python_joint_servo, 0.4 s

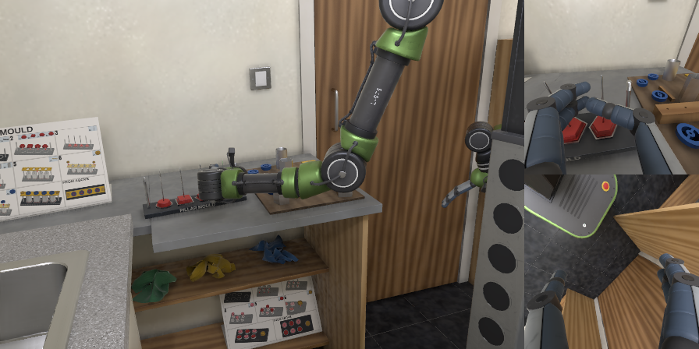R joints -37 -42 129 -4 -109 -2, 179 -159 824, 26 16 -95, 72 62 30, 126, tips 0 -75 146, 12 74 147, -12 74 147. L joints 49 14 73 78 -102 -7, 581 455 965, 96 -23 -14, -25 -96 -13, 0, tips 0 -21 124, 12 -38 147, -12 -38 147. Torso joints 678. Base. Camera -605 881 1384, 86 -39 -33, -43 -90 -6
right.servo_j([-0.649, -0.740, 2.249, -0.063, -1.894, -0.044])
right.gripper.move(0.126)
right.move_thumb(0.000, -0.075, 0.146)
right.move_index(0.012, 0.074, 0.147)
right.move_middle(-0.012, 0.074, 0.147)
left.servo_j([0.863, 0.240, 1.270, 1.363, -1.789, -0.115])
left.gripper.move(0.000)
left.move_thumb(0.000, -0.021, 0.124)
left.move_index(0.012, -0.038, 0.147)
left.move_middle(-0.012, -0.038, 0.147)
torso.move(0.678)
base.move(0.000, 0.000, 0.000)

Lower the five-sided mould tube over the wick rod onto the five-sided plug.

right.servo_j([-0.648, -0.742, 2.250, -0.063, -1.892, -0.045])
left.servo_j([0.873, 0.126, 1.462, 1.354, -1.788, 0.051])
left.gripper.move(0.042)
left.move_thumb(0.000, 0.034, 0.145)
left.move_index(0.012, -0.037, 0.147)
left.move_middle(-0.012, -0.037, 0.147)
